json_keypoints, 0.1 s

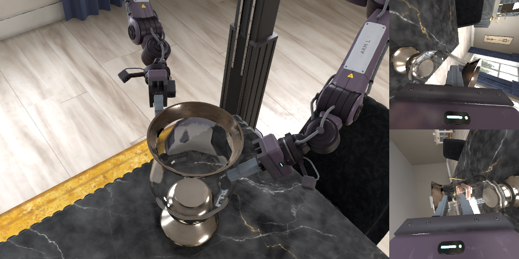R 553 343 341, 50 83 -26, -14 -22 -97, 30. L 509 572 349, 77 -38 -50, 45 -22 86, 0. Camera 919 916 1108, -42 -50 -76, -80 60 5
{"right": {"points": [492.9, 243.8, 371.8, 556.3, 348.6, 365.1, 549.5, 337.5, 316.6]}, "left": {"points": [415.9, 617.5, 409.4, 513.4, 569.4, 357.6, 504.3, 573.8, 340.3]}}

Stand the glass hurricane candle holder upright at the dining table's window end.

{"right": {"points": [489.7, 258.7, 372.3, 553.2, 363.4, 365.4, 546.5, 352.3, 317.0]}, "left": {"points": [417.8, 600.7, 409.5, 515.5, 552.7, 357.9, 506.3, 557.2, 340.4]}}
